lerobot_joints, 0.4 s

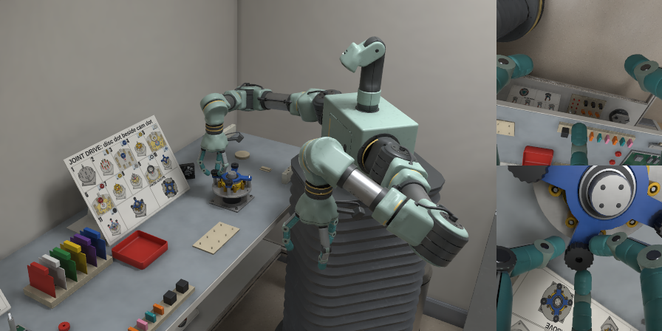R joints 70 59 -63 119 -141 129 132, 418 -302 118, 0 0 -100, 51 86 0, 31, tips 0 -24 146, 20 8 145, -20 16 146. L joints 108 78 -78 123 -129 146 81, 327 392 268, 0 0 -100, 1 100 0, 92, tips 0 54 147, 47 -27 147, -46 -27 146. Torso joints 329. Base. Camera 731 1304 1004, -23 -85 -47, -97 25 1
{"right_j1.pos": 70.4, "right_j2.pos": 59.0, "right_j3.pos": -63.5, "right_j4.pos": 119.4, "right_j5.pos": -140.7, "right_j6.pos": 129.0, "right_j7.pos": 131.8, "right_grip.pos": 22, "right_thumb_x.pos": 0.0, "right_thumb_y.pos": -23.5, "right_thumb_z.pos": 146.2, "right_index_x.pos": 19.6, "right_index_y.pos": 7.7, "right_index_z.pos": 144.7, "right_middle_x.pos": -19.8, "right_middle_y.pos": 16.1, "right_middle_z.pos": 146.4, "left_j1.pos": 107.8, "left_j2.pos": 77.9, "left_j3.pos": -77.8, "left_j4.pos": 123.4, "left_j5.pos": -128.6, "left_j6.pos": 146.4, "left_j7.pos": 80.7, "left_grip.pos": 64, "left_thumb_x.pos": 0.0, "left_thumb_y.pos": 53.7, "left_thumb_z.pos": 147.1, "left_index_x.pos": 46.8, "left_index_y.pos": -27.2, "left_index_z.pos": 146.8, "left_middle_x.pos": -46.4, "left_middle_y.pos": -26.8, "left_middle_z.pos": 146.4, "t1.pos": 329.4, "forward.pos": 0.0, "left.pos": 0.0, "turn_left.pos": 0.0}

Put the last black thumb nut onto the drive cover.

{"right_j1.pos": 76.0, "right_j2.pos": 61.1, "right_j3.pos": -63.6, "right_j4.pos": 120.9, "right_j5.pos": -138.2, "right_j6.pos": 133.0, "right_j7.pos": 127.3, "right_grip.pos": 25, "right_thumb_x.pos": 0.0, "right_thumb_y.pos": -25.5, "right_thumb_z.pos": 146.2, "right_index_x.pos": 22.3, "right_index_y.pos": 12.2, "right_index_z.pos": 146.2, "right_middle_x.pos": -21.8, "right_middle_y.pos": 13.1, "right_middle_z.pos": 146.4, "left_j1.pos": 107.8, "left_j2.pos": 77.9, "left_j3.pos": -77.8, "left_j4.pos": 123.4, "left_j5.pos": -128.6, "left_j6.pos": 146.4, "left_j7.pos": 80.7, "left_grip.pos": 65, "left_thumb_x.pos": 0.0, "left_thumb_y.pos": 53.8, "left_thumb_z.pos": 147.1, "left_index_x.pos": 46.5, "left_index_y.pos": -26.9, "left_index_z.pos": 146.8, "left_middle_x.pos": -46.7, "left_middle_y.pos": -26.9, "left_middle_z.pos": 146.4, "t1.pos": 329.4, "forward.pos": 0.0, "left.pos": 0.0, "turn_left.pos": 0.0}
